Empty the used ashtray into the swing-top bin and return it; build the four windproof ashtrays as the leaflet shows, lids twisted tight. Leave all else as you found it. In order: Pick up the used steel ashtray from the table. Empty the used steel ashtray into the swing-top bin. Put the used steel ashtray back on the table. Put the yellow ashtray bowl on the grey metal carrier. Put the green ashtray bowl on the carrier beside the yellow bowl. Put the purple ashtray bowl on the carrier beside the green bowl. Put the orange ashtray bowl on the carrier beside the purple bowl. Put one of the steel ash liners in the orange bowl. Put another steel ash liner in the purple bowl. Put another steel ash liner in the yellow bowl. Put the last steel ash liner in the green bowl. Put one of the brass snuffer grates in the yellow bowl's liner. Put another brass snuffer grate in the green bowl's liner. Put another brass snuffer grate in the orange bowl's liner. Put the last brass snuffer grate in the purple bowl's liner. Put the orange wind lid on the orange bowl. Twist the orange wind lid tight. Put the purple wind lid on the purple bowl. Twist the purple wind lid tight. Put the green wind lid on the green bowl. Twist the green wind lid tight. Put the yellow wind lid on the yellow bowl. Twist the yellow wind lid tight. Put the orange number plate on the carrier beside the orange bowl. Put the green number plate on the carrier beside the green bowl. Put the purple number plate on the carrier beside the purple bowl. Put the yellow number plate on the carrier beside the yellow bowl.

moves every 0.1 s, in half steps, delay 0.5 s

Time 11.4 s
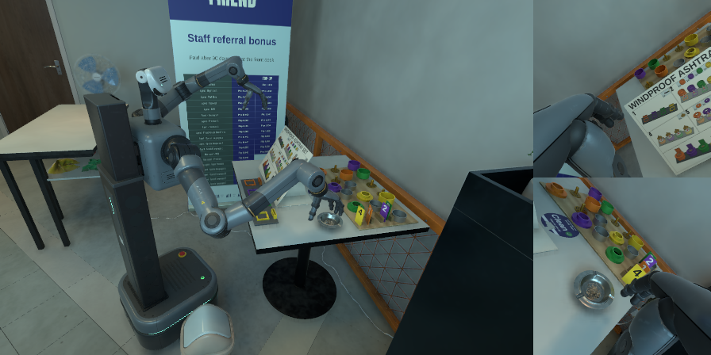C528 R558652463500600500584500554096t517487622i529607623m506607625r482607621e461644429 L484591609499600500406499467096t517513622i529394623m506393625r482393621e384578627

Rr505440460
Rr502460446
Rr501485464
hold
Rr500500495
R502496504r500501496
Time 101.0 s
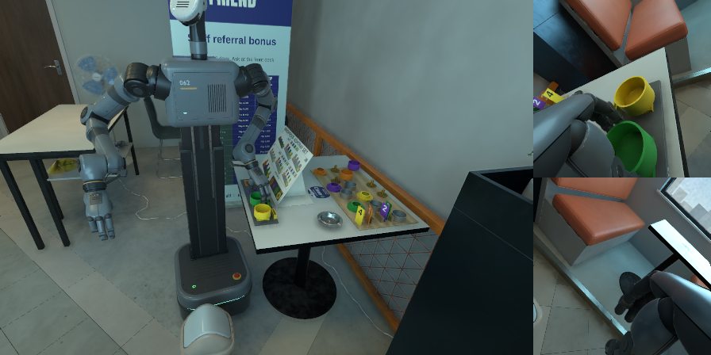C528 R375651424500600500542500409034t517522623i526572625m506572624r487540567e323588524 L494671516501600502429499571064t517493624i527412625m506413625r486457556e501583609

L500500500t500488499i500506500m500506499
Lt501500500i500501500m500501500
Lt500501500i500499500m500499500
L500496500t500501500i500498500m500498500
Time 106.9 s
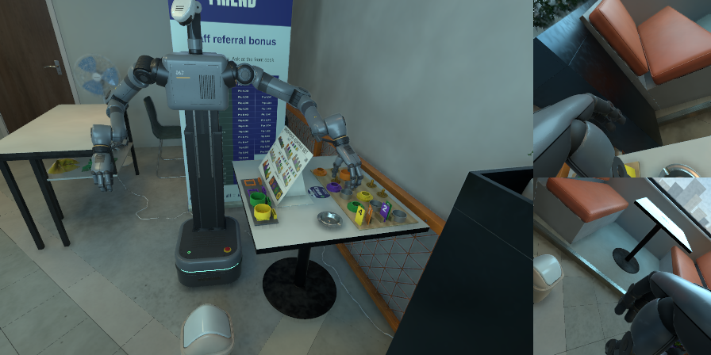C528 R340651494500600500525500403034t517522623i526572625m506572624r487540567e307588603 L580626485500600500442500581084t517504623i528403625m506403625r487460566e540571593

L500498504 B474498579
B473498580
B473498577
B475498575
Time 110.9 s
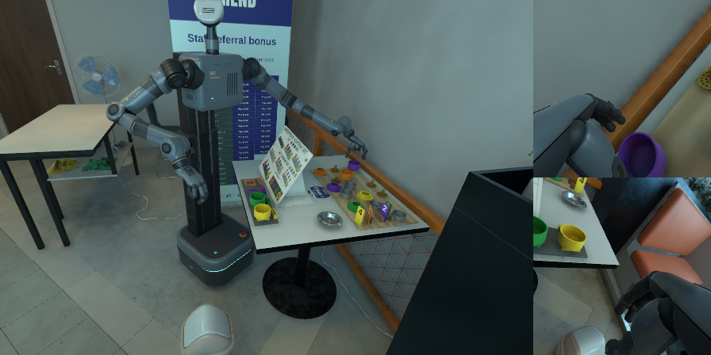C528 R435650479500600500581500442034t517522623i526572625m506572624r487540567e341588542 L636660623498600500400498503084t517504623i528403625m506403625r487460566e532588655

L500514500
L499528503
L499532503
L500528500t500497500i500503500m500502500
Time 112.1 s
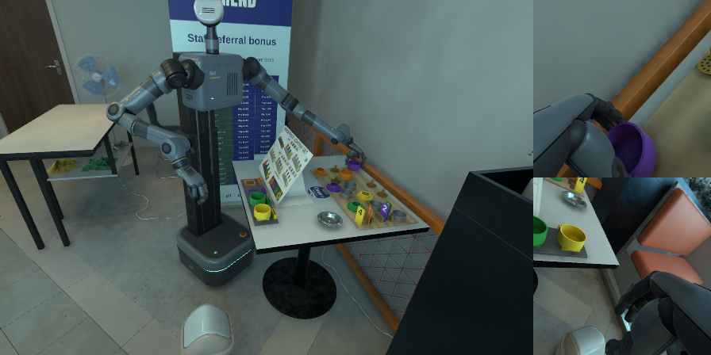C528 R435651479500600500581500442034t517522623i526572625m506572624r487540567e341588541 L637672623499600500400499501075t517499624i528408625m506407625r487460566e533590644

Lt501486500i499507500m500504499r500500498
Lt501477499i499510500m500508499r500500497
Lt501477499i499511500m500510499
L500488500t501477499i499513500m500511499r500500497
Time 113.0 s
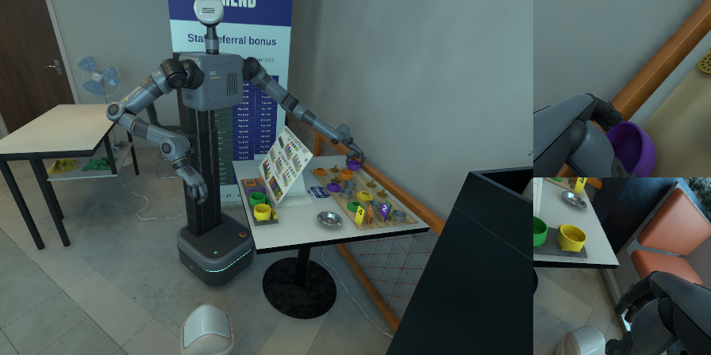C528 R435650479500600500581500442034t517522623i526572625m506572624r487540567e341588541 L637672624499600500400499500065t516494624i527413625m506413624r487460564e533590644

L499464402r500499498
L494464400
L489464400
L486464397t503477498r500499499
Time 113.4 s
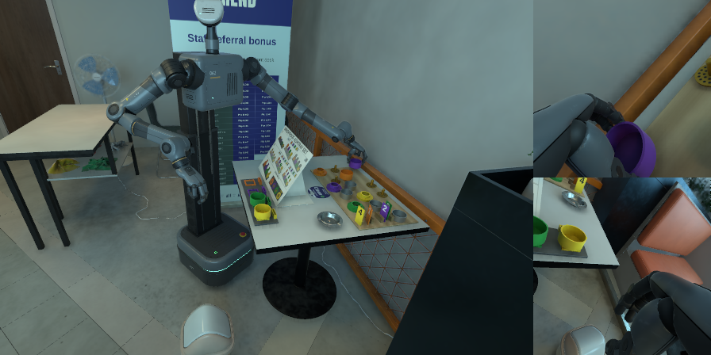C528 R435650480500600500581500442034t517522623i526572625m506572624r487540567e341588541 L638668620499600500400499500064t516494624i527413625m506413625r487460561e533589645

L481466397e502484452
L476468400
L472468402
L467468400498502501500
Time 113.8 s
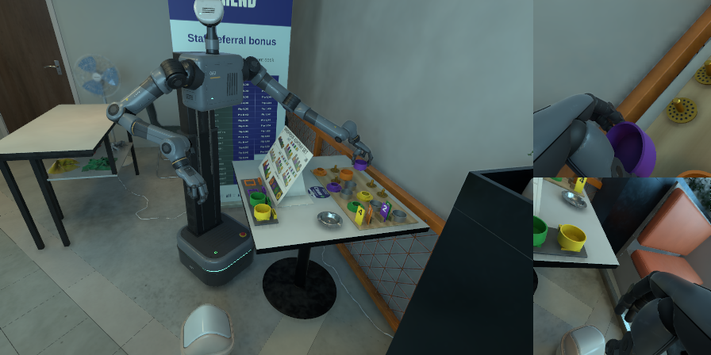C528 R435651479500600500581500442034t517522623i526572625m506572624r487540567e341588541 L638661600499600500400499500064t516494624i527413625m506413625r487459558e535587635

L463468402
L460470404500502500500
L453472405500502500500
L450474407500502500500
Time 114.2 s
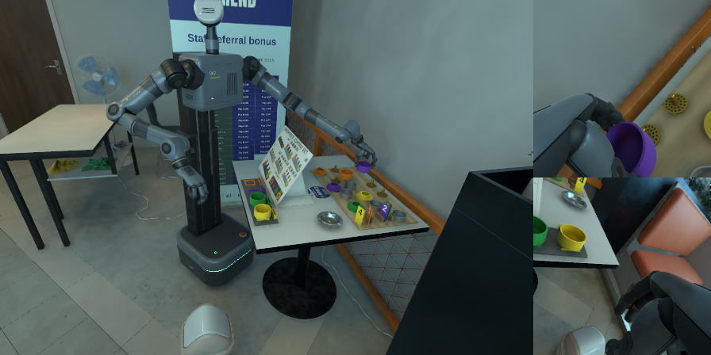C528 R435651479500600500581500442034t517522623i526572625m506572624r487540567e341588541 L634653578499600500400499500064t517494624i527413625m506413625r487458557e535584624

L445474409500504500500
L442476413
L437478416500504500500
L431478418500504500500
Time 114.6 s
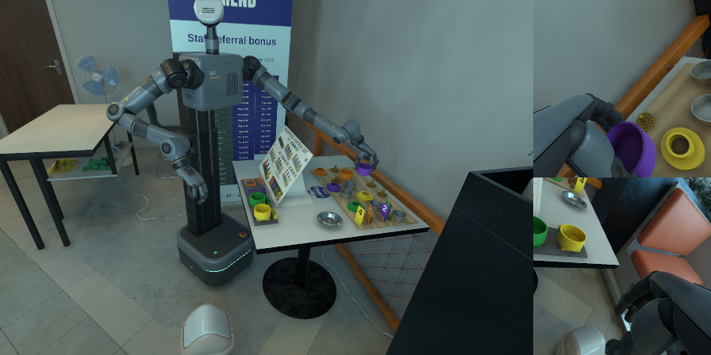C528 R435650479500600500581500442034t517522623i526572625m506572624r487540567e341588541 L626646554499600499400499501064t517494624i527413625m506413625r487458557e533582612

L427482423500504500500
L423482425500504500500e477496473
L418484432500504500500
L414488438500506500500
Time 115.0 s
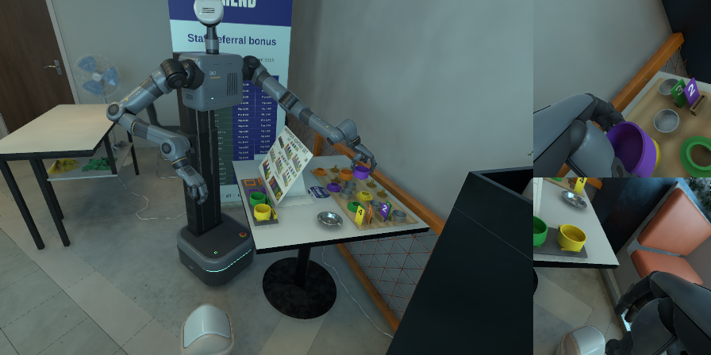C528 R435651479500600500581500442034t517522623i526572625m506572624r487540567e341588541 L614641534499600500400499503064t517494624i527413625m506413625r487458557e529580602

L410490443499506503500
L404492448499506503500
L401494456500508500500
L400498463500508500500
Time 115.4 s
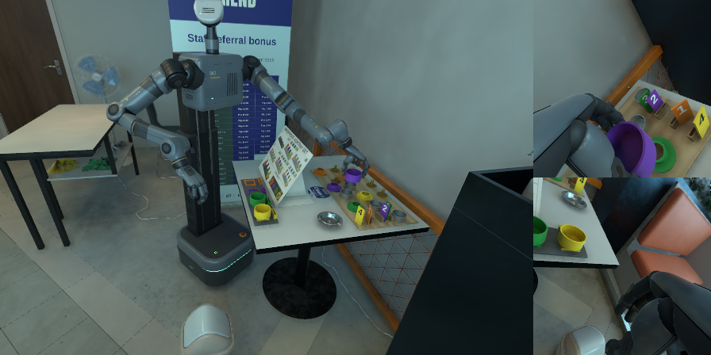C528 R435651479500600500581500442034t517522623i526572625m506572624r487540567e341588541 L598636517500600500400500506064t517494624i527413625m506413625r487458557e524579595

L397500470500508500500t501477498r500499499
L394502478500508500500e478526505
L395506489501508502500e479528511
L394510496501510502500e475532513
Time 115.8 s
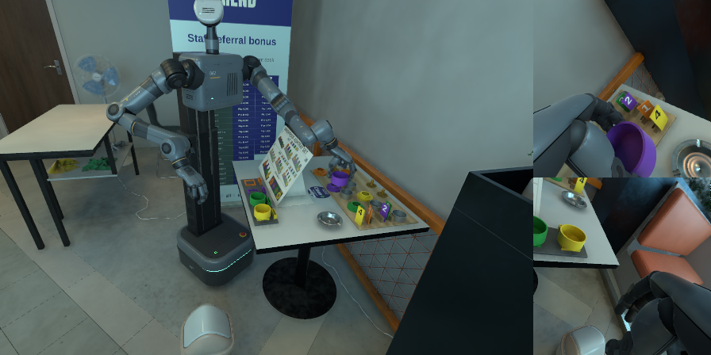C528 R435651479500600500581500442034t517522623i526572625m506572624r487540567e341588541 L581634506499600499401499510064t517494624i527413625m506413625r487458557e518582591

L393514506500512500500e474538520
L395516514500512500500e474540524
L397518523501510502500e474540529
L399522531501510502500e474540533
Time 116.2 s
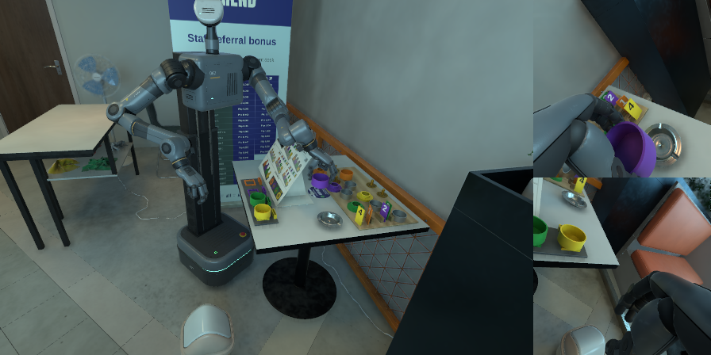C528 R435651479500600500581500442034t517522623i526572625m506572624r487540567e341588541 L556634498500600499401500517064t516494624i527413625m506413625r486457557e513588591

L404526540500512500500
L410528548500512500500
L415532557503512501500
L422536562503512501500e484534557
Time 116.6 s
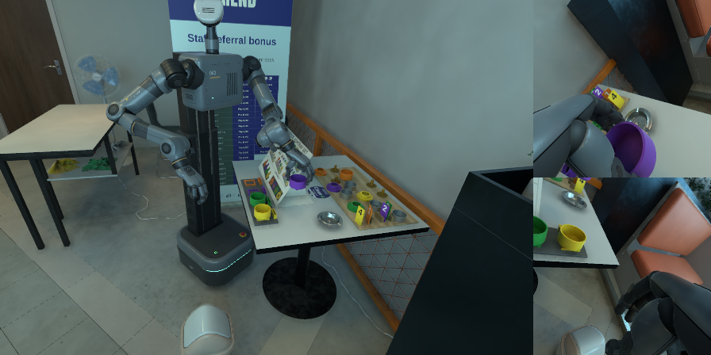C528 R435651479500600500581500442034t517522623i526572625m506572624r487540567e341588541 L533637499500600499403500525064t516494624i527413625m506413625r486457556e507596596

L430540570500512500500e491532565
L436544573500514500500e492528572
L444552578501514502500e494524575
L452556578501512502500e497518573
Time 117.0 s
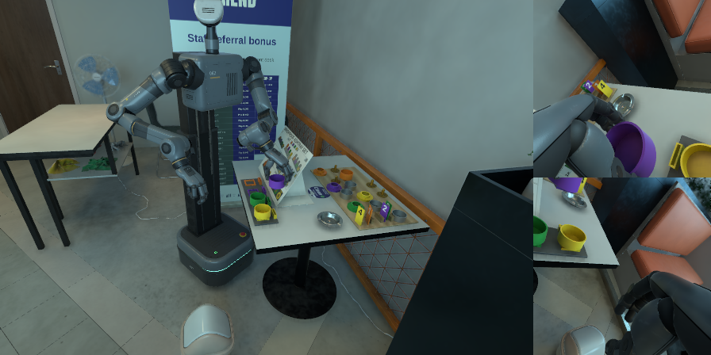C528 R435651479500600500581500442034t517522623i526572625m506572624r487540567e341588541 L512642507500600499405500533064t516494624i527413625m506413625r486457556e502605605

L468558568501508502500
L478558554502506499500
L489554535502506499500
L494544519
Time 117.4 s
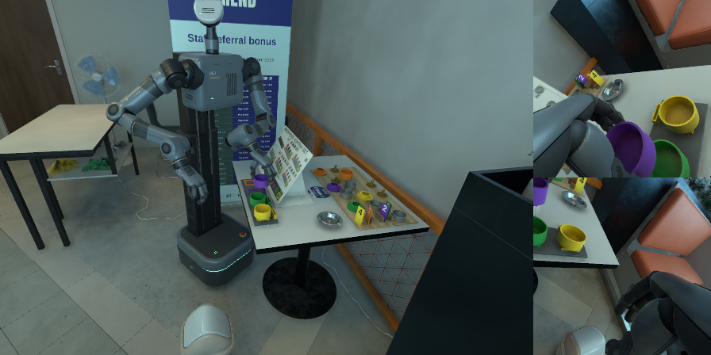C528 R435651479500600500581500442034t517522623i526572625m506572624r487540567e341588541 L496650522500600499409500542064t516494624i527413625m506413625r486457556e499612619

L499524507
L501508502
hold
hold
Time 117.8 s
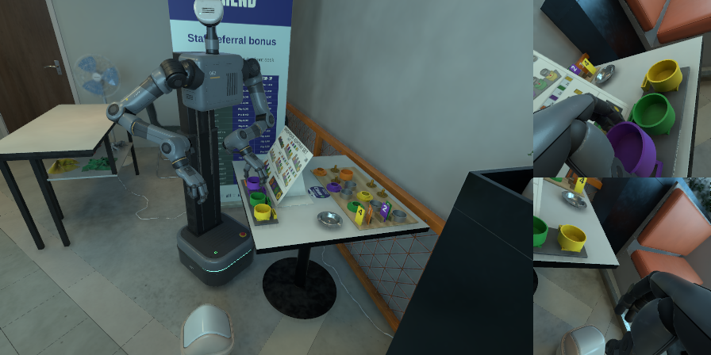C528 R435650479500600500581500442034t517522623i526572625m506572624r487540567e341588541 L488663537499600499412500548064t516494624i527413625m506413625r486457556e498615634

L500500500
L502506504501500502500
L503512505
L502512504501500502500
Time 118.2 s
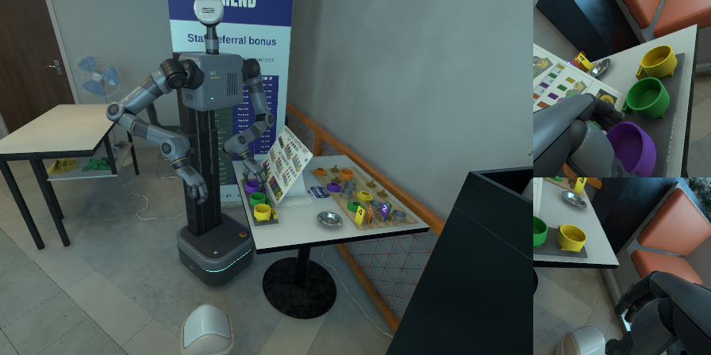C528 R435651479500600500581500442034t517522623i526572625m506572624r487540567e341588541 L487669539500600500413500549064t516494624i527413625m506413625r486457556e498615636

L501510502
L500508500
L500506500
L500506500
hold
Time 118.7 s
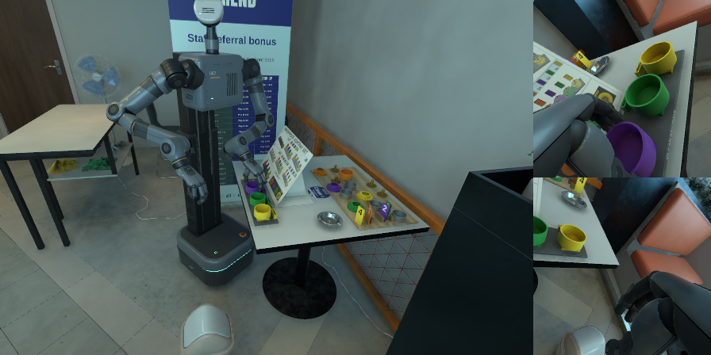C528 R435651479500600500581500442034t517522623i526572625m506572624r487540567e341588541 L487671540499600500413499549064t516494624i527413625m506413625r486457556e498615637

L500506500
Lt503477498
hold
hold
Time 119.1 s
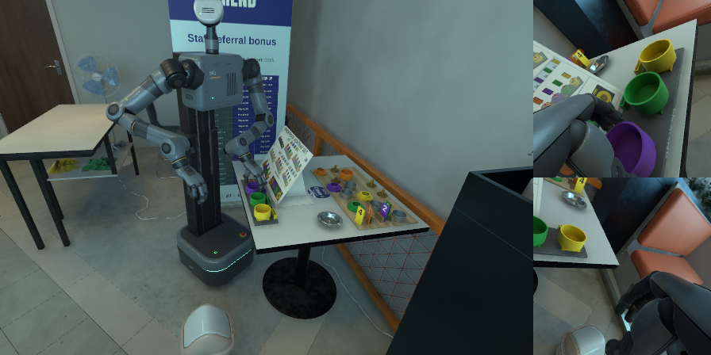C528 R435650479500600500581500442034t517522623i526572625m506572624r487540567e341588541 L487672540498600500413498549064t516494624i527413625m506413625r486457556e498615637

L500502500500500500500t502489500i499506500m500506500
L500504500t499500500i500501500m500501500
Lt500501500i500499500m500499500
L500500500t500501500i500498500m500498500
L501484502t500501500i500498500m500498500
L501468497501498502500t500499500i500499500m500499500
L504458482500488500500t500506500i501494500m500494500r500501502
L509454461500476500500t501507500i501493500m500492500r500502506
L521452440500470500500r500503507
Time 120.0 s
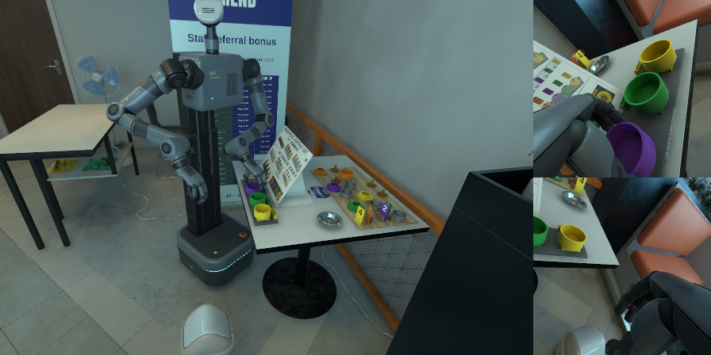C528 R435650479500600500581500442034t517522623i526572625m506572624r487540567e341588541 L487672540499600500413499549067t516496623i527412625m506413625r486457556e498615637

L534452426500470500500r500502506e484488412
L545452421500474500500i500499500r500500505e496478410
L556452422500480500500r500500503
L566454428500488500500
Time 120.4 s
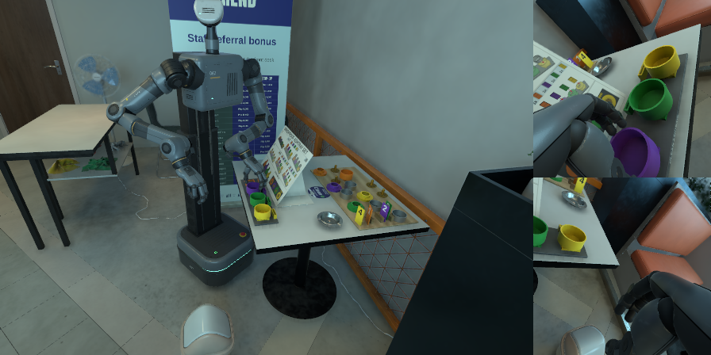C528 R435650479500600500581500442034t517522623i526572625m506572624r487540567e341588541 L488666538498600500411498546071t516497623i528409625m506410625r486457557e497616635

L571458432r500500501
L576462438499502498500
L584464444499508498500
L589466450497514499500e546462467
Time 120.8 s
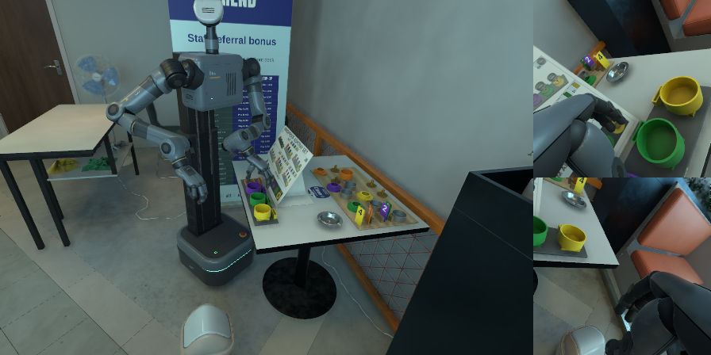C528 R434651479500600500581500442034t517522623i526572625m506572624r487540567e341588542 L495656523498600500403498526084t517504623i528404625m506403625r487460564e493613618

L595468458497518499500
L602470466499522498500
L604474474500526500500
L605478485497530499500
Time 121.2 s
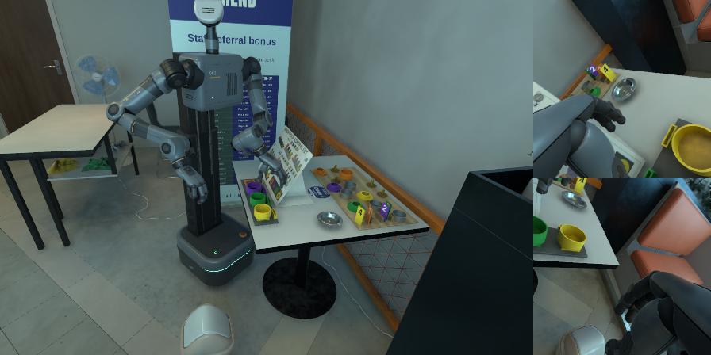C528 R435650479500600500581500442034t517522623i526572625m506572624r487540567e341588542 L510647508498600501402498521084t517504623i528403625m506403625r487460566e496606603

L607482494497532499500e557470516
L609488507499534498500e562466524
L610490518499536498500
L607496528498536501500
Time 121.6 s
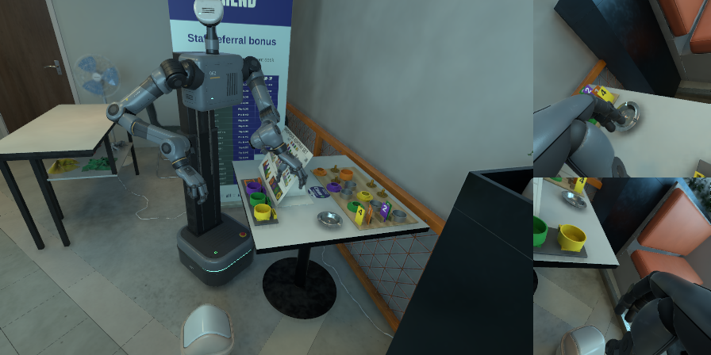C528 R435651479500600500581500442034t517522623i526572625m506572624r487540567e341588542 L527641499498600500405498531084t517504623i528403625m506403625r487460567e506598597

L605500538498534501500
L599504548499532498500
L594508557499532498500
L587512565498530501500
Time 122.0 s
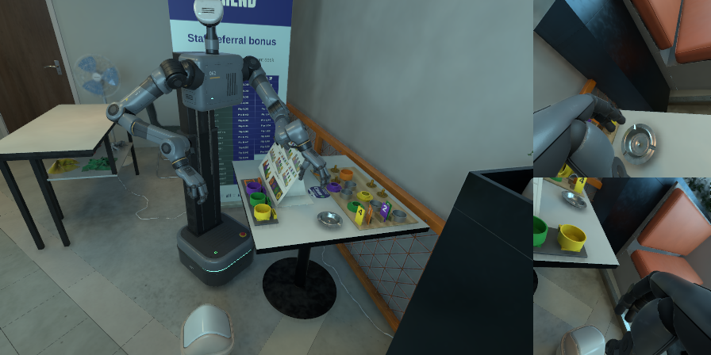C528 R435650479500600500581500442034t517522623i526572625m506572624r487540567e341588542 L553636496498600501416498554084t517504623i528403625m506403625r487460567e518590599

L582514573500526500500
L574518579500522500500
L567520583500520500500
L561522588500516500500e522490547
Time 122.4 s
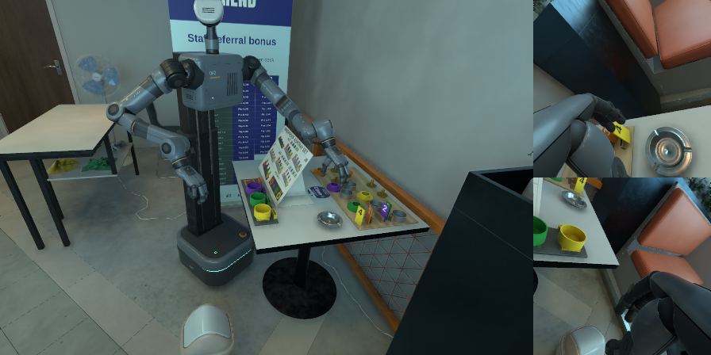C528 R435651479500600500581500442034t517522623i526572625m506572624r487540567e341588541 L573636502498600501431498572084t517504623i528403625m506403625r487460567e527586606

L555524591500514500500
L550528593500512500500
L546528593500508500500
L540530596500504500500
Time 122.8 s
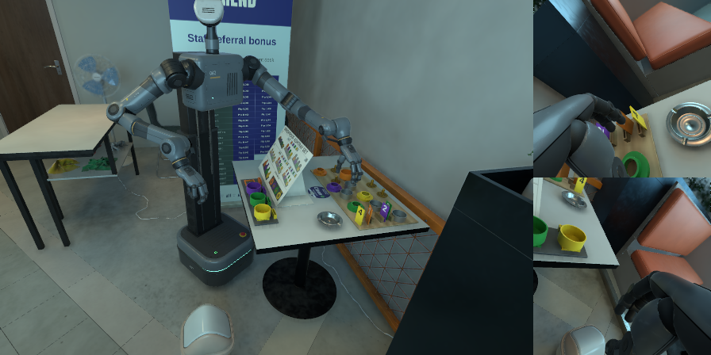C528 R435650479500600500581500442034t517522623i526572625m506572624r487540567e341588541 L592639517498600501447499585084t517504623i528403625m506403625r487460567e533583614

L534530597500502500500
L529532600
L526534599
L522536599500496500500
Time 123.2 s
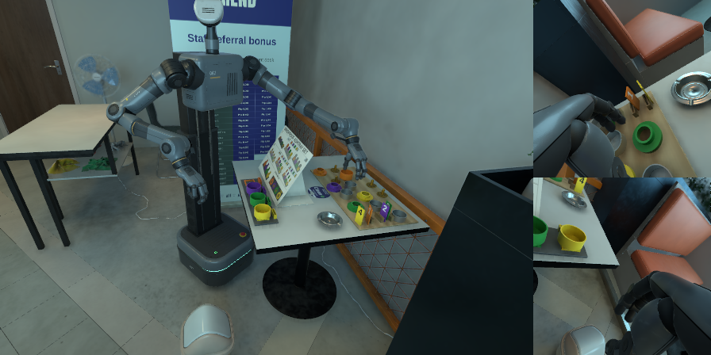C528 R435650479500600500581500442034t517522623i526572625m506572624r487540567e341588541 L605644536498600501458499591084t517504623i528403625m506403625r487460567e537581623

L518538596500492500500
L513540595502492499500
L508538586500492500500
L506536564500492500500
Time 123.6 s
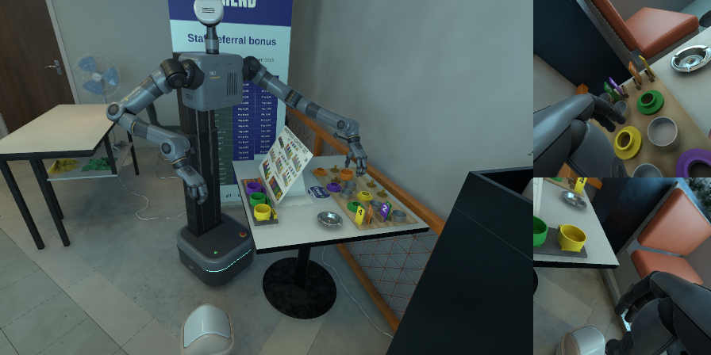C528 R435651479500600500581500442034t517522623i526572625m506572624r487540567e341588541 L614651560498600500461499592084t517504623i528403625m506403625r487460567e538583634

L501530542500494500500
L500518518500496500500
L500506504
hold
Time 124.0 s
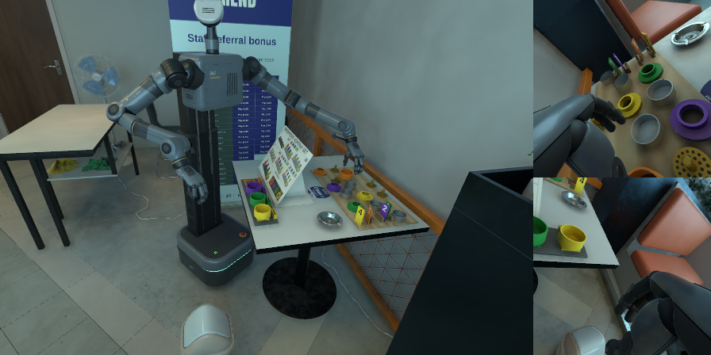C528 R435650479500600500581500442034t517522623i526572625m506572624r487540567e341588541 L618659581499600501457499590084t517504623i528403625m506403625r487460567e536585644

hold
L496510497
L494524496502500499500
L494528496
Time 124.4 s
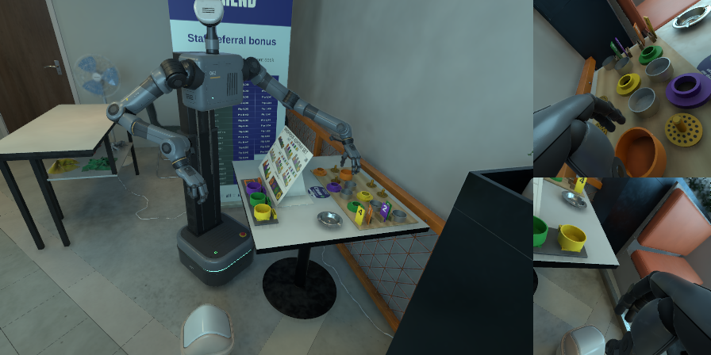C528 R435650479500600500581500442034t517522623i526572625m506572624r487540567e341588541 L619666591499600500453499588084t517504623i528403625m506403625r487460567e534587648

L496524497t500497500i500503500m500503500
L500518500t500494500i500505500m500505500
L500510500
Lt500495500i500505500m500505500
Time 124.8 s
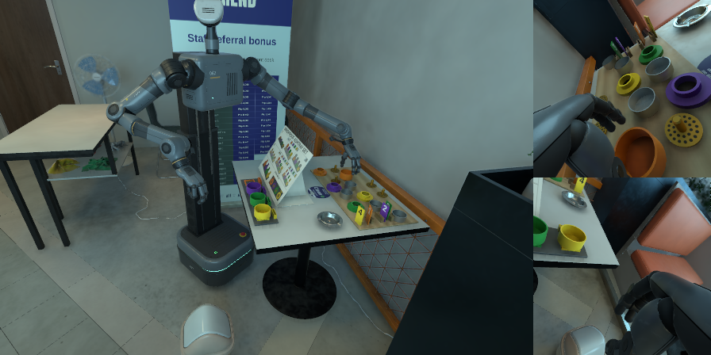C528 R435650479500600500581500442034t517522623i526572625m506572624r487540567e341588541 L618666591499600500453499588084t517504623i528403625m506403625r487460567e534587647

L500500500t500495500i500505500m500505500
Lt500495500i500505500m500505500
Lt500495500i500505500m500505500
Lt500500501i500501500m500505500
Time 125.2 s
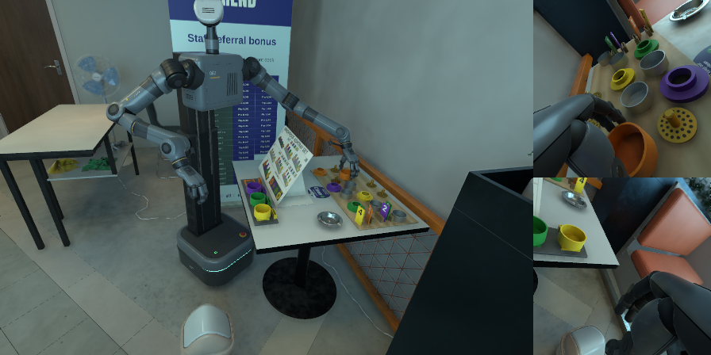C528 R435651479500600500581500442034t517522623i526572625m506572624r487540567e341588541 L617672590499600501452499588079t517501624i528406625m506405625r487460567e534588644

Lt500496500i500502500m500501500
Lt501487500i500506500m500504499r500500498
Lt501478499i499509500m500507499r500500497
L500498500t501477498i499511500m500510498
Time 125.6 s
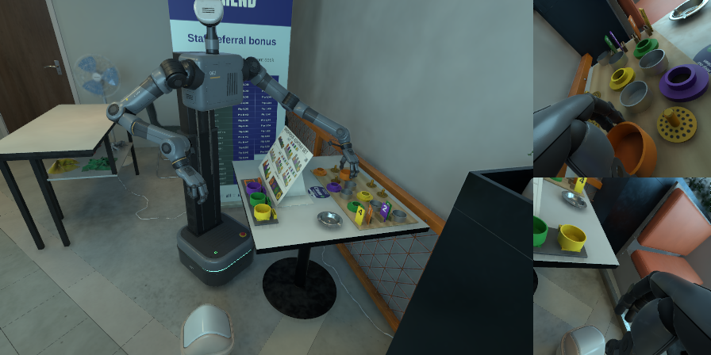C528 R435650479500600500581500442034t517522623i526572625m506572624r487540567e341588541 L617672590499600501453499588068t517495623i527411625m506411625r487460567e534588643

L500488500t501477498i499512500m500511499r500500497
L500474500r500500497
L492454497t502478498e500488547
L481436494500502500500r500500497e497484564
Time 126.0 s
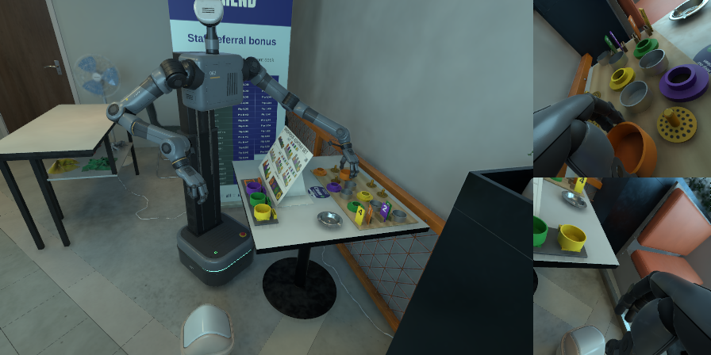C528 R435650479500600500581500442034t517522623i526572625m506572624r487540567e341588541 L617672590499600501453499588066t517495624i527412625m506413625r487460566e534588643

L466420486500504500500e494482573
L452412477500504500500e491480570
L441412472498506501500m500511498r500499498e491476561
L436414468498508501500
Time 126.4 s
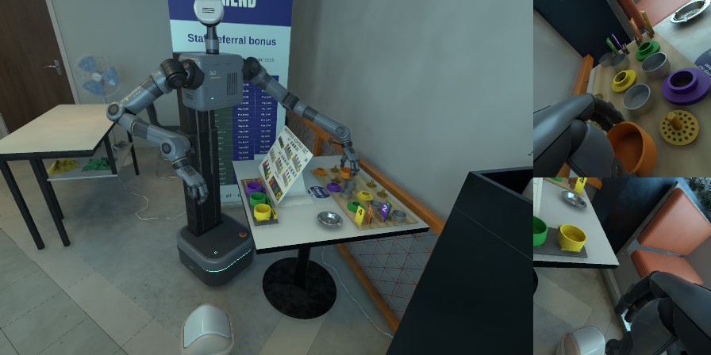C528 R435651479500600500581500442034t517522623i526572625m506572624r487540567e341588541 L617668590499600501452499588064t516493624i527412625m506413625r487460562e534588646

L433418467500510500500
L433420467501512502500r500499498
L431422466501512502500
L430422464498514501500
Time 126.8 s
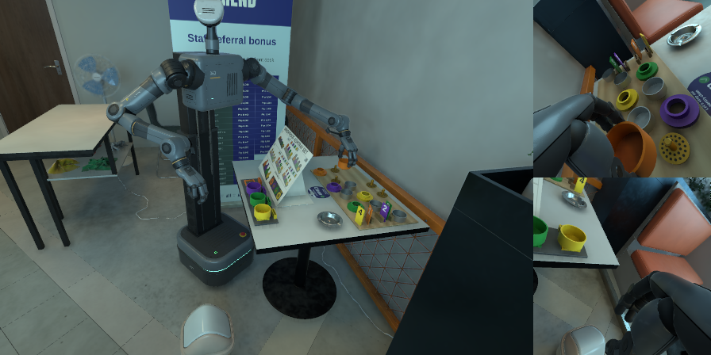C528 R435650479500600500581500442034t517522623i526572625m506572624r487540567e341588541 L611654587499600501454499589064t516493624i527412625m506413625r487460559e533584661

L429424462498516501500
L428426460501516502500
L425428460501518502500
L428430460498520501500
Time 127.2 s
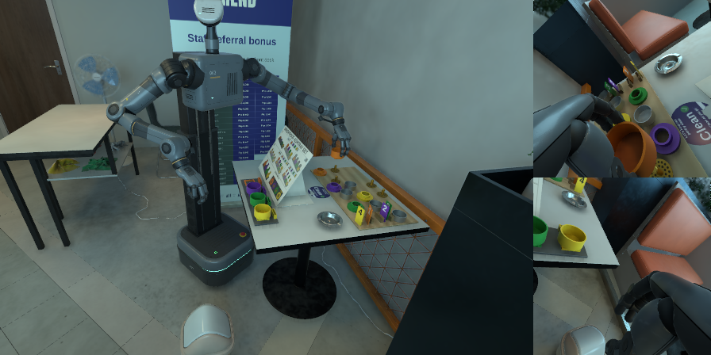C528 R435651479500600500581500442034t517522623i526572625m506572624r487540567e341587541 L597636581500600501460499592064t516493624i527412625m506413625r487458558e531579670

L425432460498522501500
L423434459500524500500
L420438458501528502500
L417446457501530502500
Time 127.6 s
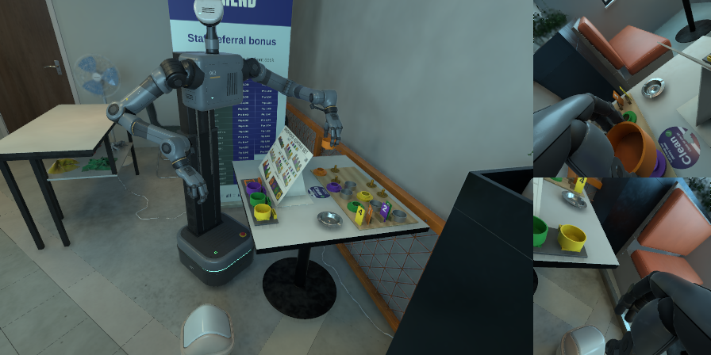C528 R435650479500600500581500442034t517522623i526572625m506572624r487540567e341587541 L579617571500600501472499596064t516493624i527412625m506413625r487458556e532574673

L410458456500534500500
L406474461498534501500
L404504471499530503500
L407536480501524502500
